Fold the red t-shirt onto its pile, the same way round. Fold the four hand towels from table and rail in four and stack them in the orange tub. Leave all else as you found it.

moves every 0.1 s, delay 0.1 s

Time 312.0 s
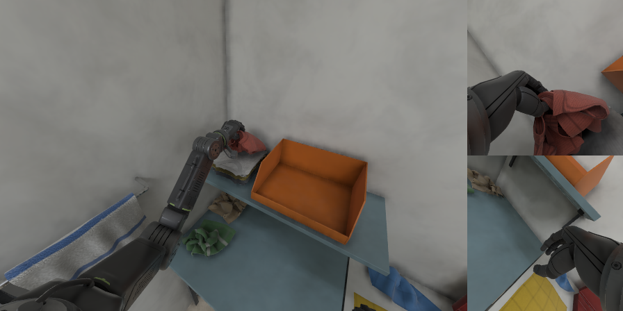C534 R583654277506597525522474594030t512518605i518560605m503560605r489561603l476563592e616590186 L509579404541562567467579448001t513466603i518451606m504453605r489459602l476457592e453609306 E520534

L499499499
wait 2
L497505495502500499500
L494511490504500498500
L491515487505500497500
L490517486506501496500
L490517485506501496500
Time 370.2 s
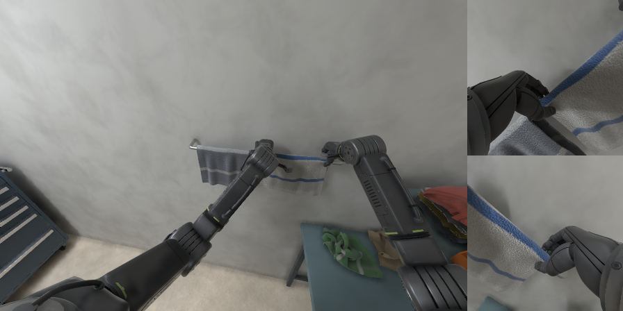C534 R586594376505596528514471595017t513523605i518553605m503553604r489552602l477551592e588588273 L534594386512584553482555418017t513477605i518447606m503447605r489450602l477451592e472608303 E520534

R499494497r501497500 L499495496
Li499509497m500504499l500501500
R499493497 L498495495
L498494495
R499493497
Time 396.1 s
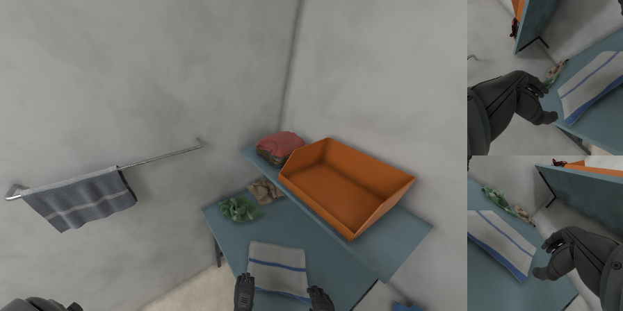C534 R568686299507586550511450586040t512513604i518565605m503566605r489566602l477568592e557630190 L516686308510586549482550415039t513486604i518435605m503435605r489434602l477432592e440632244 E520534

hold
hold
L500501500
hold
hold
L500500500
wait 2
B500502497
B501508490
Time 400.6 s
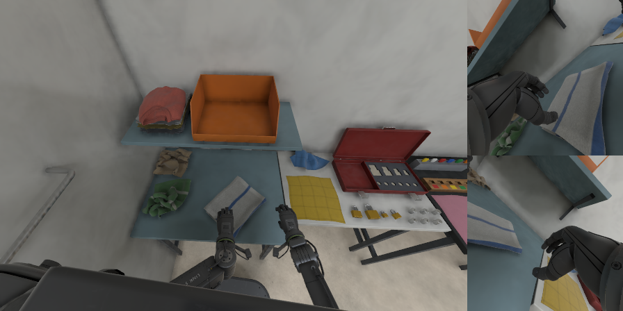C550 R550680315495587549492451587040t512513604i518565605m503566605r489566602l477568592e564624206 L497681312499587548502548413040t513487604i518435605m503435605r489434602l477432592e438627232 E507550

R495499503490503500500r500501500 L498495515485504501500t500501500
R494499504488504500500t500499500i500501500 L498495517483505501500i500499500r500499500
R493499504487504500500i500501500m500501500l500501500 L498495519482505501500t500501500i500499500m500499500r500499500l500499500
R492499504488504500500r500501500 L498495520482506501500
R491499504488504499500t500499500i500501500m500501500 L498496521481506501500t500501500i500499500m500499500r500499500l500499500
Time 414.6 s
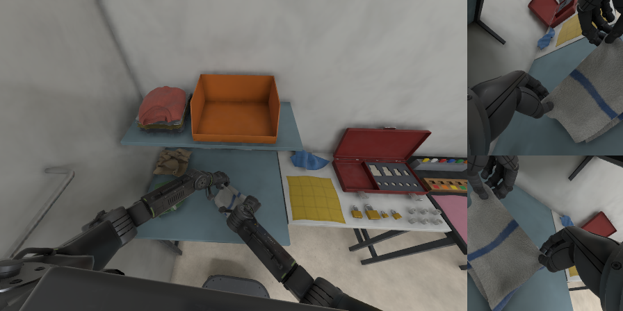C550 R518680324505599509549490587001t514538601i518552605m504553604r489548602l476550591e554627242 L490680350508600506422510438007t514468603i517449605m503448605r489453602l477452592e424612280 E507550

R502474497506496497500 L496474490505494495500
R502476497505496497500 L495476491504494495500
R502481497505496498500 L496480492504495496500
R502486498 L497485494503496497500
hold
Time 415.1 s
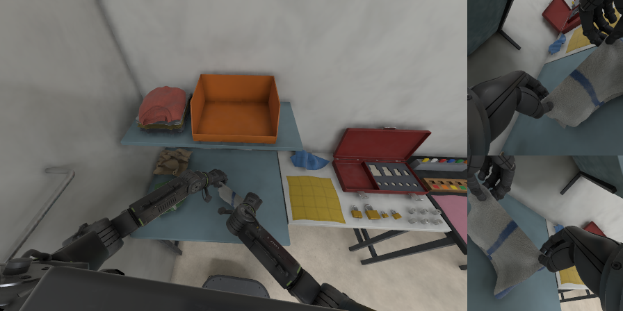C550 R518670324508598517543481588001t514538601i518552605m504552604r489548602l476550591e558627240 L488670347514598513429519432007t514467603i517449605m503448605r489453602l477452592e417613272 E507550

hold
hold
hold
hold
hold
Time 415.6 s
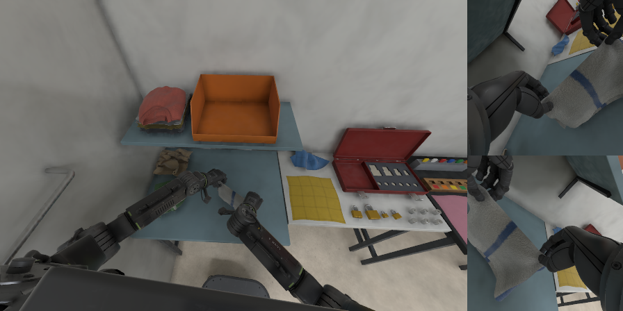C550 R518669324508598518542480588001t514538601i518552605m504552604r489548602l476550591e558627239 L488668346515598515430521431007t514467603i517449605m503448605r489453602l477452592e417614271 E507550

hold
hold
hold
hold
hold
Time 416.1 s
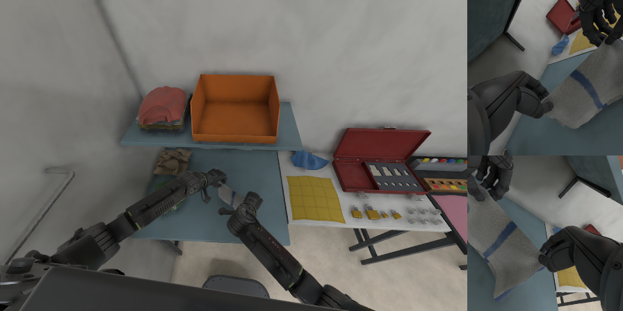C550 R518669324508598518542480588001t514538601i518552605m504552604r489548602l476550591e558627239 L488668346515598515430521431007t514467603i517449605m503448605r489453602l477452592e416614271 E507550

hold
hold
hold
hold
hold
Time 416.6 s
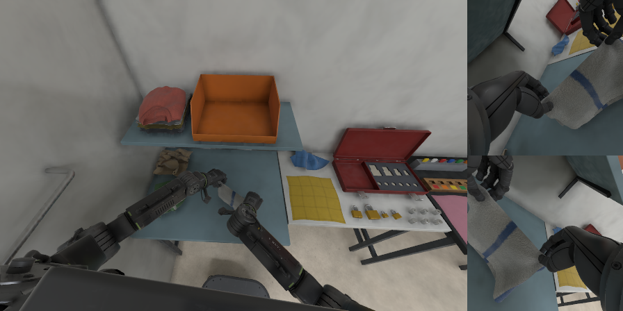C550 R518669324508598518542480588001t514538601i518552605m504552604r489548602l476550591e558627239 L488668347515598515430521431007t514467603i517449605m503448605r489453602l477452592e417614271 E507550

hold
hold
hold
hold
hold
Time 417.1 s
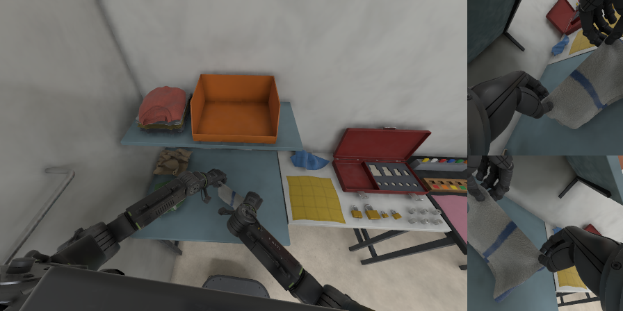C550 R518669324508598518542480588001t514538601i518552605m504552604r489548602l476550591e558627239 L488668347515598515430521431007t514467603i517449605m503448605r489453602l477452592e417614271 E507550

hold
hold
hold
hold
hold
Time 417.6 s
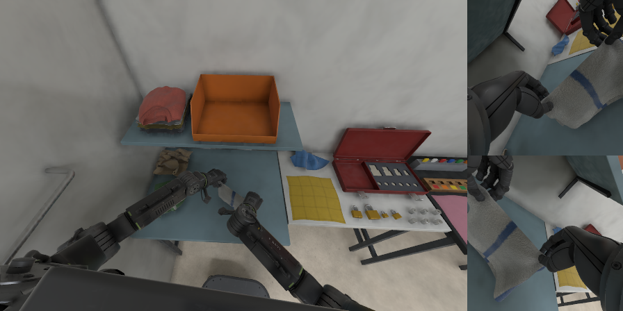C550 R518669324508598518542480588001t514538601i518552605m504552604r489548602l476550591e558627239 L488668347515598515430521431007t514467603i517449605m503448605r489453602l477452592e417614271 E507550

hold
hold
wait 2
R502499500502498499500 L499499497501497499500
R503499502503495499500 L498499495502495498500
R504498505505491498500 L497498492504491497500
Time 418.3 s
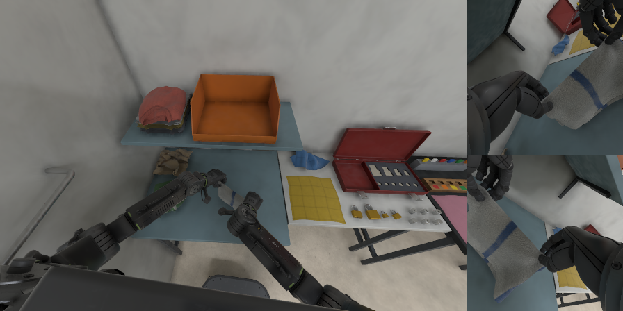C550 R519669324509598520540478589001t514538601i518552605m504552604r489548602l476550591e559627239 L488668346515598516432522430007t513467603i517449605m503448605r489453602l477452592e417614269 E507550

R505496507506488498500 L496496490505488496500
R505494508508486497500 L495495490506486496500
R505492509508485497500 L494493490507485496500m500505498
R504491509508485497500 L495492491507485495500
R504490510508485498500 L495490492507485495500
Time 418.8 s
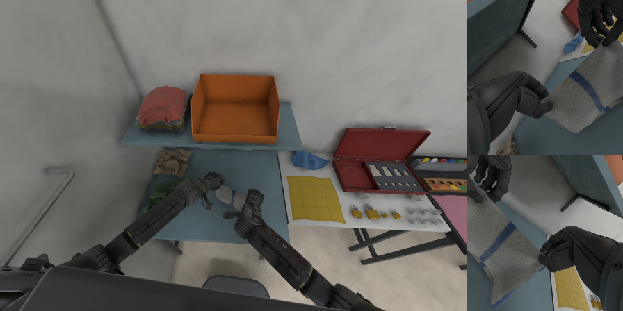C550 R520666328508595530523469592001t514538601i518551605m504552604r489548602l476550591e566626240 L486666343517595526447531421007t513467603i517449605m503448605r489453602l477452592e420620256 E507550

R503488510509486498500 L495488493508485495500
R502485511510487499500t500508497 L495486494509485496500
R501482511511488499500 L495483494510485496500
R501478512511489500500 L496479494511486497500
R501473513512489500500 L496474495511486497500
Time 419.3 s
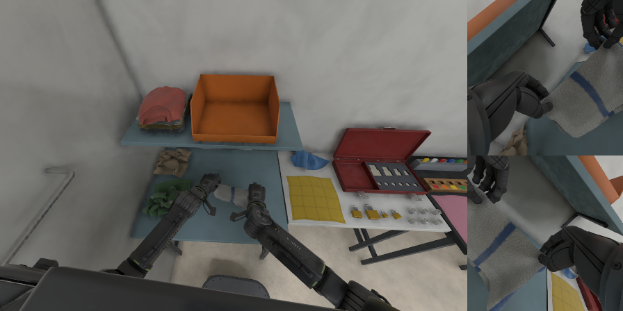C550 R520660333503590544506456590001t514539601i518552605m504552604r489548602l476550591e574625242 L484660342517590540466544417007t512467603i517449605m503448605r489453602l477452592e431626240 E507550

R501469513512489500500r500499500 L497470495511486497500
R501467512512489500500 L498467496511486497500
R501464510511490500500e519492509 L498465496511486497500
R501461508511493500500e517492509 L498462497510489497500
R500458506510495500500 L498458498510492498500e520499487
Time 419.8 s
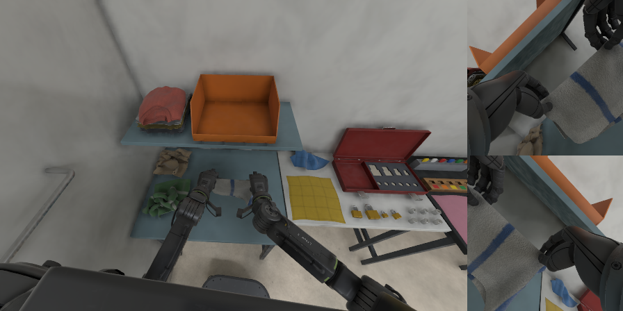C550 R520647339496582557494443582001t514539601i518552605m504552604r489547602l476550591e581622245 L483647341512582556483557420007t512467603i517449605m503448605r489453602l477452592e446627228 E507550

R500453505509498500500 L499453500509496498500e503499498
R499448504509499501500 L499449502509498498500i500509497e489500507
R500444503509500501500 L499444503509499498500e477501517
R500441503509501501500 L499440504509499498500r500501500e469501525
R500439503509501501500 L500438505509499498500e466499533
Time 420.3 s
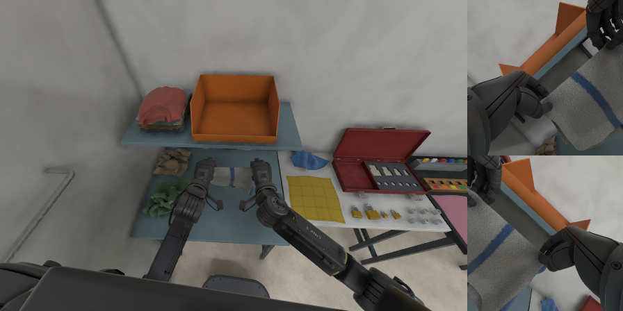C550 R520626341494574567493433574000t515539601i518552605m504552604r490547602l476550591e584620248 L483626342511575566487567426007t512467603i517449605m503448605r489453602l477452592e442627231 E507550

R500441502509501501500 L500441505509499498500e474499533
R500457501 L500457503
R500475500 L500475501
L500489499502500500500
hold
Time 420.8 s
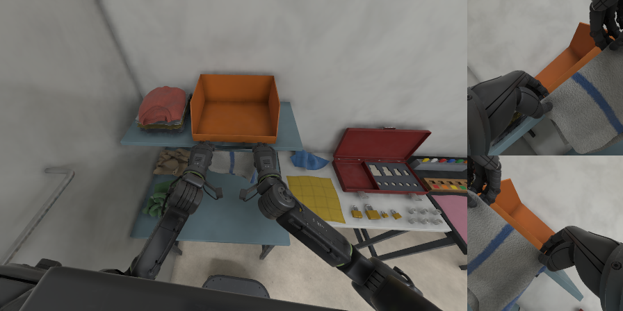C550 R520611342494569572494428569000t514539601i518552605m504552604r490547602l476550591e585618252 L483611344512569571489572431007t512467603i517449605m503448605r489454602l477452592e436627239 E507550

hold
hold
hold
hold
L499500499
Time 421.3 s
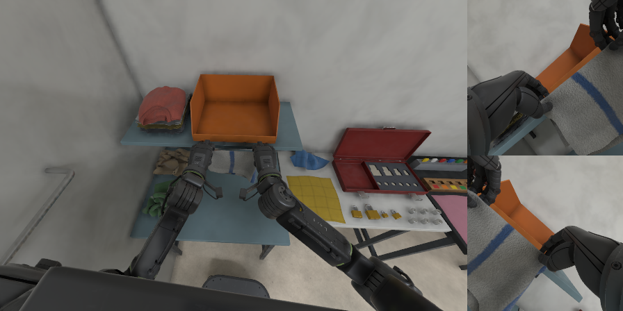C550 R520610342494569572494428569000t514539601i518552605m504552604r490547602l476550591e584618253 L483610344512569571489572432007t512467603i517449605m503448605r489454602l477452592e436627240 E507550

hold
hold
hold
hold
hold
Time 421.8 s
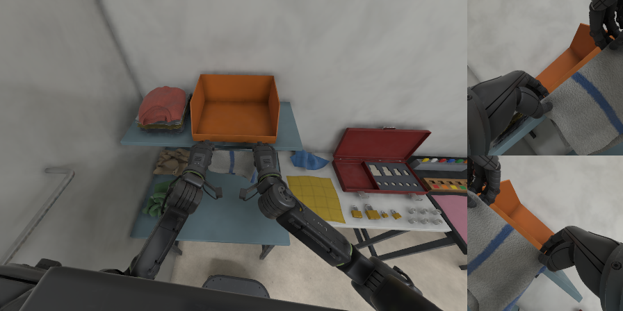C550 R520610342494569572494428569000t514539601i518552605m504552604r490547602l476550591e584618253 L483610344512569571489572432007t512467603i517449605m503448605r489454602l477452592e435627240 E507550

hold
hold
R500480501503500500500 L499481501502500499500
R500461503505500500500 L499461503505500499500
R501444505506501501500 L499443505506500499500
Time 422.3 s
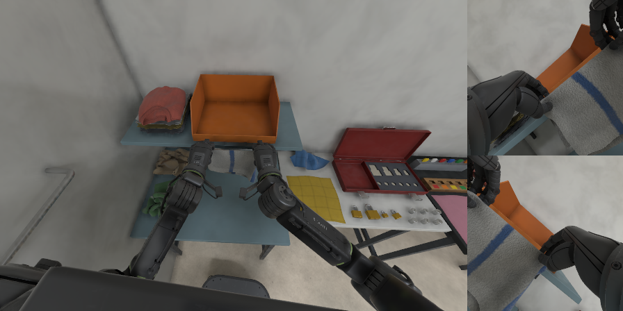C550 R520606343494567574494426567000t514539601i518552605m504552604r490547602l476550591e584618254 L482606345512568573489574433007t512467603i517449605m503448605r489454602l477452592e435627242 E507550

R500436506506500501500e496487531 L499436506506500499500
R501433507506500501500e495484536 L499434507506500499500
R501436508506500500500e495482537 L499436508506500499500
R501446510506500500500e494483532 L500445510506500499500
R501457513505500500500e495484527 L500456512505500499500
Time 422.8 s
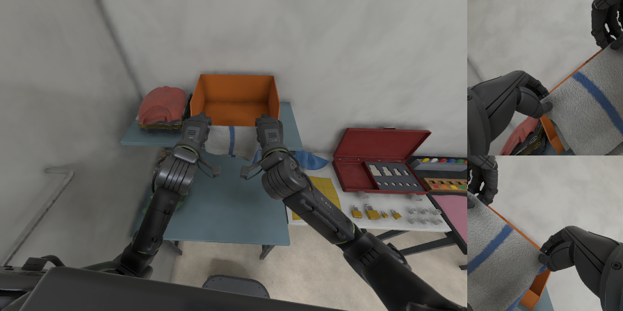C550 R521581347494561579495421561000t515539601i518552605m504552604r490547602l476550591e582612267 L482581348513562578490579439006t512467603i517449605m503447605r489454602l477452592e438625260 E507550

R501470520e495485524 L500470520
R501479529501500500500e495484524 L500480529501500500500
R502486541499500500500e494482526 L501487541499500500500
R502490552497500500500e492479528 L502490552498500500500
R503493560497500500500e490477529 L502493560497500500500
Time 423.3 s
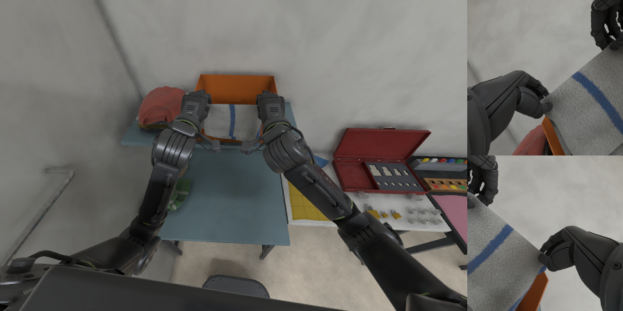C550 R521572360494561579495421561000t515539601i518552605m504552604r490547602l476550591e579605278 L483573361513561578490579440006t512467603i517449605m503447605r489454602l477452592e440619275 E507550

R504494565497500500500e488475530 L502494565497500500500
R504496565497500500500e486474529 L502496565497500500500e505472543
R504498563497500500500e484473528 L502497563497500500500e501469541
R503501560496500500500e483472526 L501500560497499500500e497467538
R503504557496500500500e481472525 L501504558496499501500
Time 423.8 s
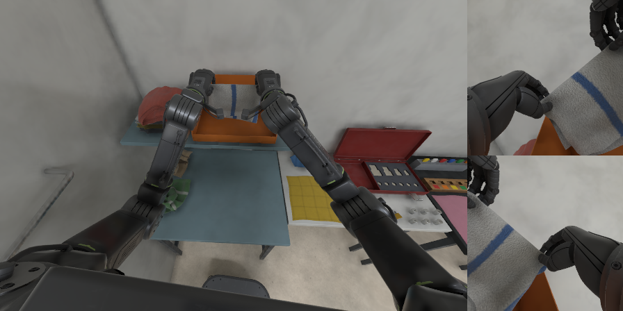C550 R522571383494564576494423564000t514539601i518552605m504552604r490547602l476550591e575597286 L484571384513564575490576436006t512467603i517449605m503448605r489454602l477452592e442611288 E507550

R503509556496500500500e479472523 L501509556496500501500
R503512554496500500500e477472522 L501512554496500501500
R503513546497500500500e477474519 L501513546497500500500e507473523
R503512536497500500500 L501511536497500500500e502475520
R503508522 L500508522e499482513
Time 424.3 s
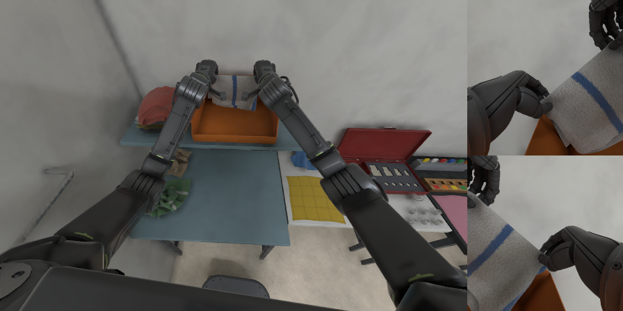C550 R523575404494569573494427568000t514539601i518552605m504552604r490547602l476550591e567586295 L485575405512569572489573432007t512467603i517449605m503448605r489454602l477452592e443599300 E507550

Le499490508
R501502502
hold
L500500499
hold
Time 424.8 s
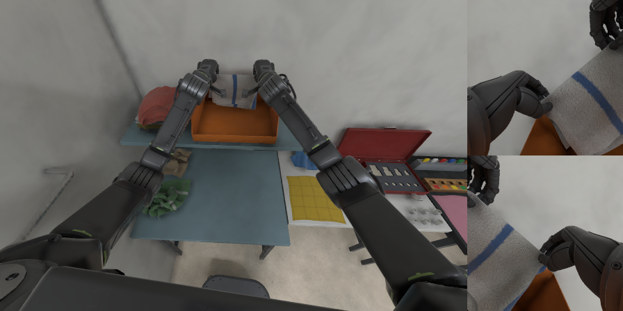C550 R523576408494569572494428569000t514539601i518552605m504552604r489547602l476550591e564583298 L485577410512570571489572431007t512467603i517449605m503448605r489454602l477452592e443595303 E507550

hold
L500499499
hold
hold
hold
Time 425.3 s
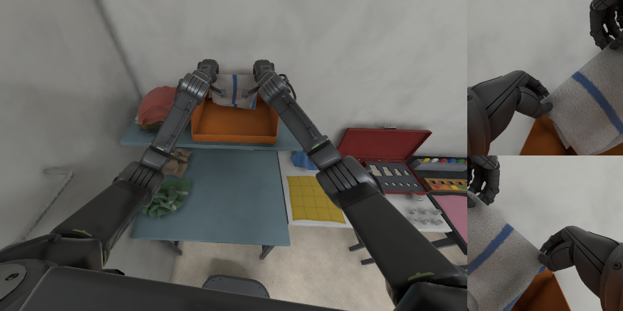C550 R523576408494569572494428569000t514539601i518552605m504552604r490547602l476550591e564583297 L485577410512570571489572431007t512467603i517449605m503448605r489454602l477452592e443595303 E507550

hold
hold
hold
hold
hold
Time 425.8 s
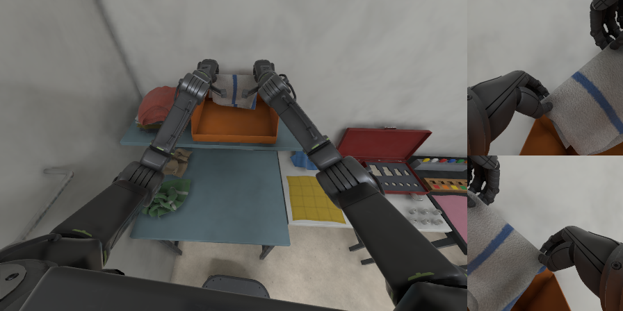C550 R523576408494569572494428569000t514539601i518552605m504552604r490547602l476550591e564583297 L485577410512570571489572431007t512467603i517449605m503448605r489454602l477452592e443595303 E507550

R501499499 L500499499
R501499501 L500499501
R501499504 L500500504
R501500505 L500500505
R501500506 L500500506
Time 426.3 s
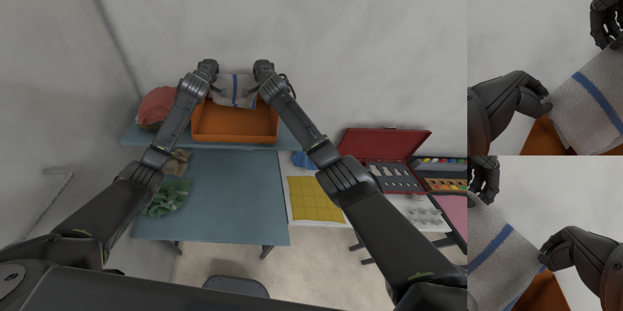C550 R523577410494569572494428569000t514539601i518552605m504552604r490547602l476550591e563582298 L485577411512570571489572431007t512467603i517449605m503448605r489454602l477452592e443594304 E507550

R501501506 L501500506
R501501505499500500500 L501500506499500500500
R501501505 L501501505
R502501505 L501501505
R502502505 L501502505
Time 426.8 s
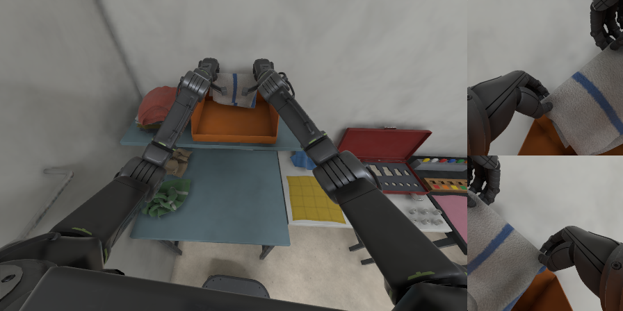C550 R523577413494570571494429570001t514539601i518552605m504552604r489547602l476550591e561579299 L485578414512570570489571431007t512467603i517449605m503448605r489454602l477452592e444592305 E507550

R501502505 L501502505
R501502505499500500500 L501502506499500501500
R501502505 L500502505
R501503504 L500503504
R501504502499501500500 L500504502499500500500
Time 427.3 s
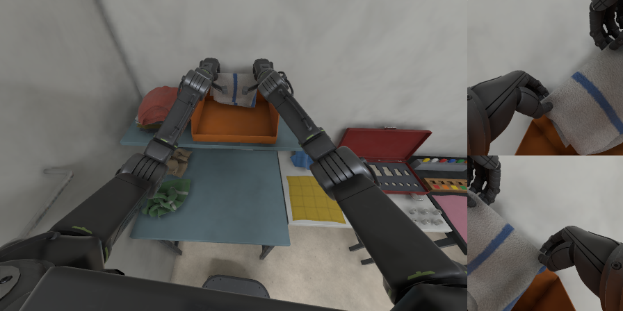C550 R523579415494571570494429570001t514539601i518552605m504552604r490547602l476550591e559577300 L485579417511571570488570430007t512467603i517449605m503448605r489454602l477452592e446590306 E507550

R501506501 L501505502
R501506500499500500500 L501505501499500500500
R501506498499500500500 L501506499
R501506497498500500500 L500506497498499500500
R501506495 L500506495
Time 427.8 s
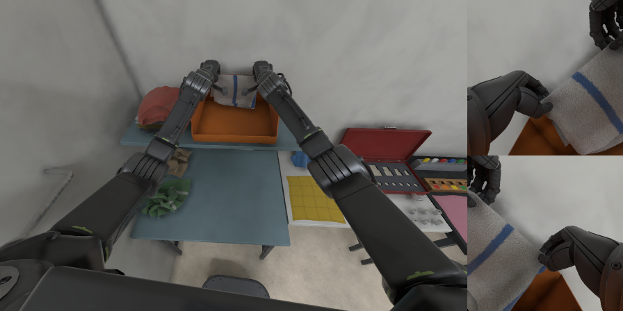C550 R523581416494572569494430572001t514539601i518552605m504552604r490547602l476550591e558576300 L485581418511572569488569429007t512467603i517449605m503448605r489454602l477452592e446590307 E507550

R501506495 L500505495
R501506495499500500500 L500505495499500500500t502487495
R500505495499500500500 L500506495
R500505494498500500500 L500505494498500501500
R500505493 L500505493
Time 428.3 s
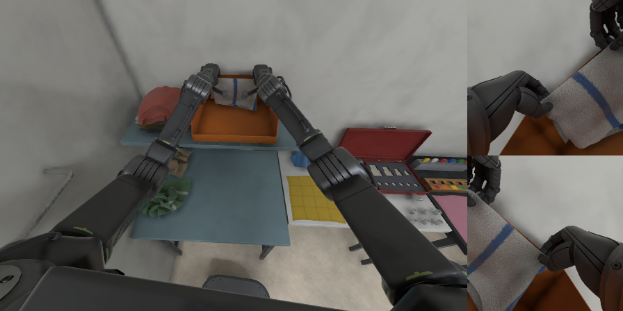C550 R523584415495573568494432573001t514539601i518552605m504552604r490547602l476550591e558578300 L485584417511573567489568428007t512467603i517449605m503448605r489454602l477452592e446591306 E507550

R500505492498500500500 L500504493498500501500
R501504492498500500500 L500504493
R501504492 L500504493498500500500
R501503492498500499500 L500504492
R500503491 L500503492498500500500
